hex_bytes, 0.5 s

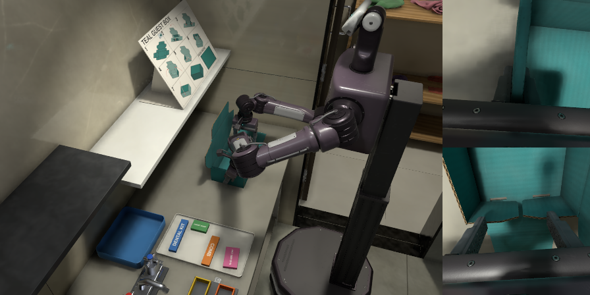R 93 1189 1415, 3 100 7, -94 0 34, 82. L 2 1254 1204, -35 93 12, 34 0 94, 11. Base. Camera 1276, -1 66 75, 100 2 0

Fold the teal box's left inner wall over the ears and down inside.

8037F67FB81080080A3FC7D27F686A800800800EB3800800800
